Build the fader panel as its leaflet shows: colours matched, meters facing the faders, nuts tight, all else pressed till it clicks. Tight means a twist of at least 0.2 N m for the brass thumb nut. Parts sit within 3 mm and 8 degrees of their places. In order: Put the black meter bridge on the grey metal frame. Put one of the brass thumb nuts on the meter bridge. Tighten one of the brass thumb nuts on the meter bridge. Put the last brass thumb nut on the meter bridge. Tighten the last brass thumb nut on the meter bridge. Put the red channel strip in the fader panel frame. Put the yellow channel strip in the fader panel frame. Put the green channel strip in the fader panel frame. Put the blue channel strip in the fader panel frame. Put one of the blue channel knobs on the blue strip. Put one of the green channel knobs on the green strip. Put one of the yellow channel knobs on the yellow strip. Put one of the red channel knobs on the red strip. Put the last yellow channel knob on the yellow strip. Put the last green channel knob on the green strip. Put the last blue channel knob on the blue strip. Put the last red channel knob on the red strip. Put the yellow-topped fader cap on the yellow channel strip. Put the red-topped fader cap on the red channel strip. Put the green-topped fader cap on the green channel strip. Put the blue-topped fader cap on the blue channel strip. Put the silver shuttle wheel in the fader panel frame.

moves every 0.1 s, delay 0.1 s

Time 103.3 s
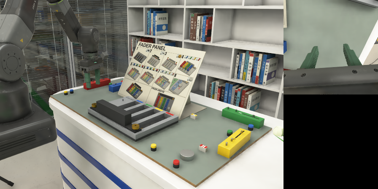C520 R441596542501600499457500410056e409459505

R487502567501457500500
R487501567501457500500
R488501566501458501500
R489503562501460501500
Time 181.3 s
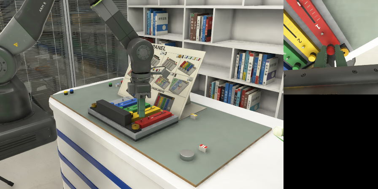C520 R498599458500600500519500402018e451460462

hold
hold
R498500499
R498501499
R498503499
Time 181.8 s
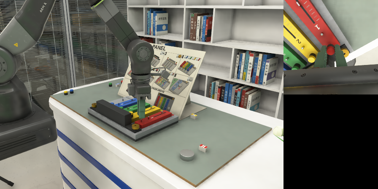C520 R498600458500600500519500402018e452461462

R499504500
R499505500
R499505500
R499505500
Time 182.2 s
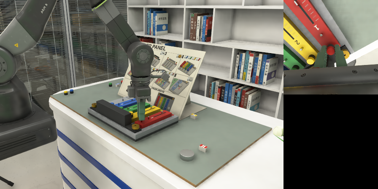C520 R498602458500600500519500402018e453462462

R499505500
R499505500
R499504500
R499503500
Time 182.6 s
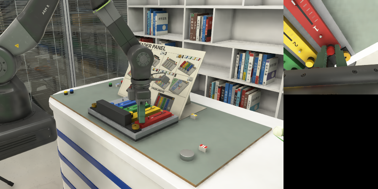C520 R498604458500600500519500402018e455464463

hold
hold
R499501500
R499500500500500500514
R499500500500500500508
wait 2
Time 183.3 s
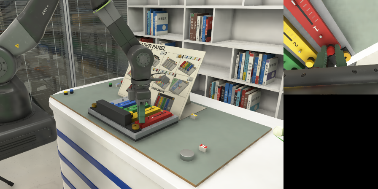C520 R498604458500600500519500402018e455464463

R499498500
R498490499
R498481500
R495469505
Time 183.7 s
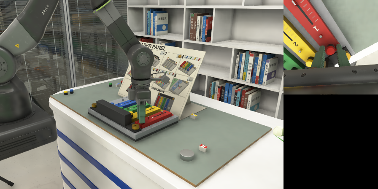C520 R498602458500600500519500402026e452461462

R489463512500499500500
R475469525500498500500
R463481538500497500508
R457491547500497500500
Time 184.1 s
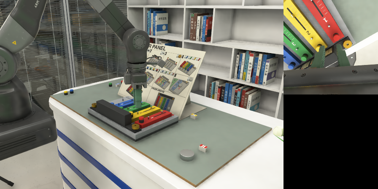C520 R493590463500600500521500402026e441454463

R454497549500497500500
R452500550500497500500
R452500550500496501500
R453500550501496501500
